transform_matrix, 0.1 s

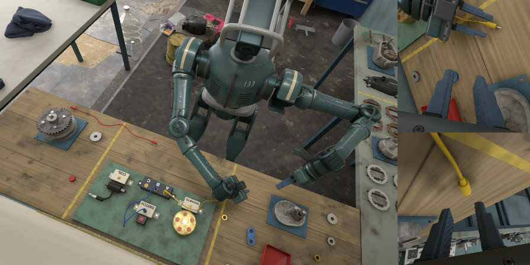R 385 212 45, -50 50 -70, -71 -71 0, 28. L 384 316 210, 34 -44 -83, -65 53 -54, 26. Base. Camera 777 25 1039, -50 -9 -86, -34 93 10
right matrix: 0.496 -0.706 -0.505 0.385 -0.495 -0.708 0.504 0.212 -0.713 0.000 -0.701 0.045; gripper: 0.028
left matrix: -0.679 -0.653 0.336 0.384 -0.726 0.529 -0.439 0.316 0.109 -0.541 -0.834 0.210; gripper: 0.026
base: 0.000 0.000 0.000

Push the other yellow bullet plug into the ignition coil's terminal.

right matrix: 0.504 -0.696 -0.512 0.384 -0.488 -0.719 0.496 0.206 -0.713 0.000 -0.701 0.029; gripper: 0.025
left matrix: -0.679 -0.653 0.336 0.384 -0.726 0.530 -0.439 0.316 0.109 -0.541 -0.834 0.210
